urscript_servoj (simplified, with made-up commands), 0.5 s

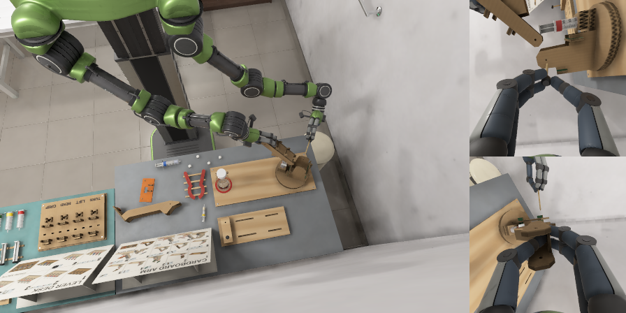R joints -60 49 63 13 -96 -7, 423 491 1087, 18 84 -51, 30 45 84, 0, tips 0 -8 144, 12 6 146, -12 6 146. L joints 81 34 51 51 -94 -118, 378 701 956, 87 -50 1, 13 22 -97, 5, tips 0 12 145, 12 -10 146, -12 -11 146. Torso joints 637. Base. Camera 852 271 2096, -36 5 -93, 17 98 -1
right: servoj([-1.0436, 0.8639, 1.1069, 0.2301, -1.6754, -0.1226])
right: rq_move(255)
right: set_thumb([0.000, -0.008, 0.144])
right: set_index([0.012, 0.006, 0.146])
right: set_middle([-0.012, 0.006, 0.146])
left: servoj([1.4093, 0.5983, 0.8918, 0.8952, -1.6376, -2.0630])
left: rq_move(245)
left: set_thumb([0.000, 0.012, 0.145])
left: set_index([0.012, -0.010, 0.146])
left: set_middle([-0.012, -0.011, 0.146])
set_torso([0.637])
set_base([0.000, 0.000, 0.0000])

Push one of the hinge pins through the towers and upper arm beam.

right: servoj([-1.0458, 1.0222, 0.7583, 0.2220, -1.4931, -0.1643])
right: set_thumb([0.000, 0.016, 0.131])
right: set_index([0.012, -0.017, 0.132])
right: set_middle([-0.012, -0.020, 0.130])
left: servoj([1.4093, 0.5976, 0.8940, 0.8946, -1.6386, -2.0617])
left: rq_move(255)
left: set_thumb([0.000, 0.004, 0.142])
left: set_index([0.012, -0.002, 0.143])
left: set_middle([-0.012, -0.004, 0.143])
set_base([0.000, 0.000, -0.0001])
